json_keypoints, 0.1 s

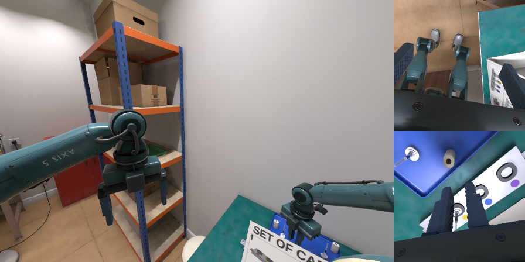R 282 -562 101, 0 -1 -100, -99 14 0, 16. L 415 -43 372, 0 0 -100, 0 -100 0, 110. Base. Camera 112 -44 632, 86 -45 -24, -47 -88 0
{"right": {"points": [281.2, -561.4, 220.6, 299.5, -564.9, 100.6, 263.6, -559.7, 100.5]}, "left": {"points": [414.4, -43.3, 491.7, 414.6, -108.4, 371.8, 414.5, 21.6, 371.7]}, "base": [0.0, 0.0, 0.000]}

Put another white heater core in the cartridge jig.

{"right": {"points": [257.4, -608.6, 228.6, 275.6, -612.2, 108.6, 239.6, -607.0, 108.5]}, "left": {"points": [414.5, -43.3, 491.7, 414.6, -108.3, 371.8, 414.5, 21.7, 371.7]}, "base": [0.2, 0.1, 0.000]}
